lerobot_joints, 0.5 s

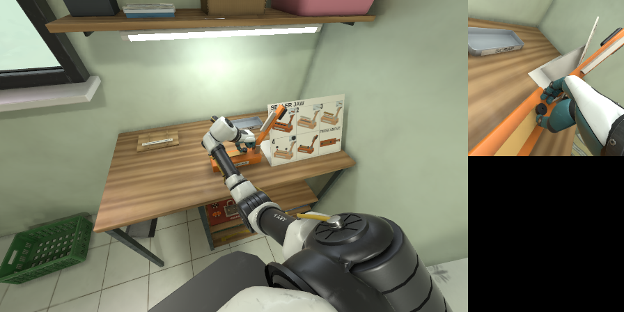R joints 33 9 74 -38 -98 76, 521 -425 891, 1 -14 -99, 2 -99 14, 31, tips 15 24 125, 24 70 126, 6 69 125, -10 41 64, -22 39 58. Torso joints 348. Base. Head -34 45. Camera 77 -49 1449, 56 -39 -73, -56 -83 2
{"j1.pos": 33.3, "j2.pos": 8.9, "j3.pos": 74.5, "j4.pos": -37.6, "j5.pos": -98.1, "j6.pos": 76.2, "grip.pos": 33, "thumb_x.pos": 14.6, "thumb_y.pos": 23.7, "thumb_z.pos": 124.7, "index_x.pos": 24.3, "index_y.pos": 70.5, "index_z.pos": 125.8, "middle_x.pos": 6.3, "middle_y.pos": 69.5, "middle_z.pos": 125.0, "ring_x.pos": -10.3, "ring_y.pos": 40.7, "ring_z.pos": 63.7, "little_x.pos": -21.7, "little_y.pos": 39.2, "little_z.pos": 58.2, "t1.pos": 348.5, "forward.pos": 0.0, "left.pos": 0.0, "turn_left.pos": 0.0, "pan.pos": -34.1, "tilt.pos": 45.1}

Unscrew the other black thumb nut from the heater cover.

{"j1.pos": 53.5, "j2.pos": 8.1, "j3.pos": 37.7, "j4.pos": -35.4, "j5.pos": -112.0, "j6.pos": 114.2, "grip.pos": 33, "thumb_x.pos": 14.6, "thumb_y.pos": 23.5, "thumb_z.pos": 124.7, "index_x.pos": 23.3, "index_y.pos": 70.5, "index_z.pos": 125.8, "middle_x.pos": 6.3, "middle_y.pos": 68.9, "middle_z.pos": 125.2, "ring_x.pos": -10.3, "ring_y.pos": 40.5, "ring_z.pos": 66.3, "little_x.pos": -20.7, "little_y.pos": 39.1, "little_z.pos": 59.9, "t1.pos": 348.5, "forward.pos": 0.0, "left.pos": 0.1, "turn_left.pos": 0.0, "pan.pos": -33.9, "tilt.pos": 45.1}
